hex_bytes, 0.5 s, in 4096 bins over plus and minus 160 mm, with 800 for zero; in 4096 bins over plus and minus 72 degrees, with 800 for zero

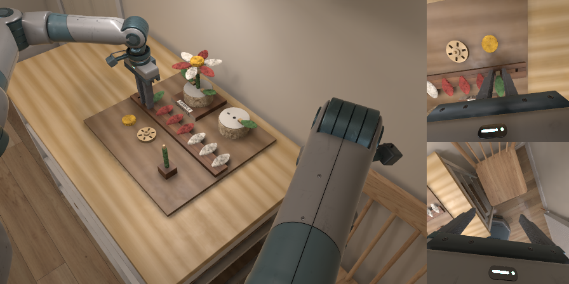R 161 584 312, 0 100 0, 8 0 -100, 128. L -218 818 920, 0 100 0, -65 0 76, 24. Base. Camera 862, 0 74 67, 100 0 0

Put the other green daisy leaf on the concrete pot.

8047FD8048008008000007FC80B6C38028077FAFFF800800800
